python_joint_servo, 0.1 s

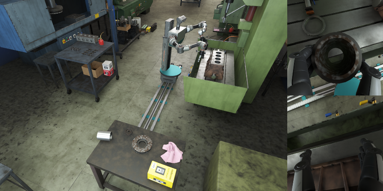R joints 89 47 -82 104 91 -98 -33, 607 -290 184, 0 0 -100, 0 100 0, 126, tips 0 -75 145, 23 74 147, 0 74 147, -23 74 147. L joints 108 52 -97 127 -109 76 -20, 514 191 225, 56 -8 -82, -14 -99 0, 89, tips 0 57 144, 23 -46 147, 0 -50 147, -23 -46 147. Torso joints 467. Base. Camera 1209 -2751 1453, -43 63 -64, 83 56 -1
right.servo_j([1.551, 0.819, -1.423, 1.812, 1.590, -1.703, -0.577])
right.gripper.move(0.126)
right.move_thumb(0.000, -0.075, 0.145)
right.move_index(0.023, 0.074, 0.147)
right.move_middle(0.000, 0.074, 0.147)
right.move_ring(-0.023, 0.074, 0.147)
left.servo_j([1.879, 0.901, -1.686, 2.210, -1.910, 1.328, -0.342])
left.gripper.move(0.089)
left.move_thumb(0.000, 0.057, 0.144)
left.move_index(0.023, -0.046, 0.147)
left.move_middle(0.000, -0.050, 0.147)
left.move_ring(-0.023, -0.046, 0.147)
torso.move(0.467)
base.move(0.000, 0.000, 0.000)

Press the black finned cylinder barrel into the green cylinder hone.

right.servo_j([1.551, 0.820, -1.423, 1.816, 1.589, -1.703, -0.575])
left.servo_j([1.881, 0.916, -1.683, 2.187, -1.897, 1.320, -0.381])
left.gripper.move(0.075)
left.move_thumb(0.000, 0.029, 0.143)
left.move_index(0.023, -0.031, 0.146)
left.move_middle(0.000, -0.034, 0.146)
left.move_ring(-0.023, -0.031, 0.146)
